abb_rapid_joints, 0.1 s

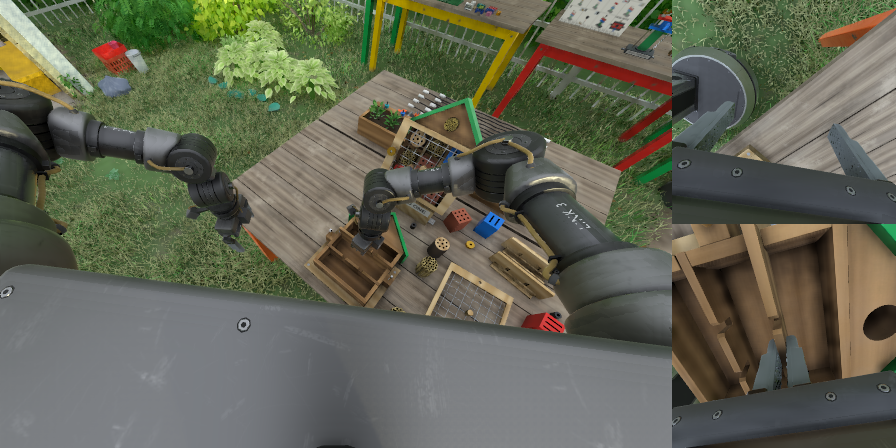R joints 75 4 -116 94 -64 -17 -57, 414 -53 82, 0 0 -100, 83 -55 0, 8. L joints 88 48 -123 121 -60 -17 72, 391 325 160, 0 0 -100, 100 7 0, 110. Torso joints 839. Base. Camera 115 8 777, 48 6 -88, 12 -99 0
T_ROB_R: MoveAbsJ [74.8,4.2,-116.1,93.7,-63.8,-17.0,-57.4], vmax, fine, tool0;
T_ROB_R: g_MoveTo 8.0;
T_ROB_L: MoveAbsJ [88.5,48.1,-122.7,120.8,-60.2,-17.4,72.1], vmax, fine, tool0;
T_ROB_L: g_MoveTo 110.0;
Set_torso [839.4];
Set_base [0.0,0.0,0.0];

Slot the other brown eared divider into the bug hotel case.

T_ROB_R: MoveAbsJ [74.5,4.1,-116.2,93.5,-63.6,-17.3,-57.5], vmax, fine, tool0;
T_ROB_R: g_MoveTo 0.0;
Set_base [-0.2,0.0,0.0];
